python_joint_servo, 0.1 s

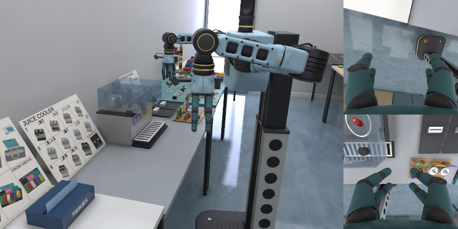R joints 76 84 -74 112 -91 92 -51, 410 -387 301, 1 0 -100, -19 -98 0, 37, tips 19 -27 131, 19 27 131, -19 27 131, -19 -27 131. L joints 86 124 -72 119 -81 101 -94, 235 527 378, 0 0 -100, 0 -100 0, 112, tips 19 66 131, 19 -66 131, -19 -66 131, -19 66 131. Torso joints 749. Base. Camera 259 1355 677, 7 -94 -33, -100 -8 2
right.servo_j([1.321, 1.467, -1.294, 1.962, -1.586, 1.598, -0.887])
right.gripper.move(0.037)
right.move_thumb(0.019, -0.027, 0.131)
right.move_index(0.019, 0.027, 0.131)
right.move_middle(-0.019, 0.027, 0.131)
right.move_ring(-0.019, -0.027, 0.131)
left.servo_j([1.500, 2.165, -1.264, 2.072, -1.413, 1.769, -1.642])
left.gripper.move(0.112)
left.move_thumb(0.019, 0.066, 0.131)
left.move_index(0.019, -0.066, 0.131)
left.move_middle(-0.019, -0.066, 0.131)
left.move_ring(-0.019, 0.066, 0.131)
torso.move(0.749)
base.move(0.000, 0.000, 0.000)

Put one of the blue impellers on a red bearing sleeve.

right.servo_j([1.203, 1.663, -1.380, 2.049, -1.618, 1.402, -0.985])
left.servo_j([1.499, 2.164, -1.264, 2.072, -1.414, 1.769, -1.640])
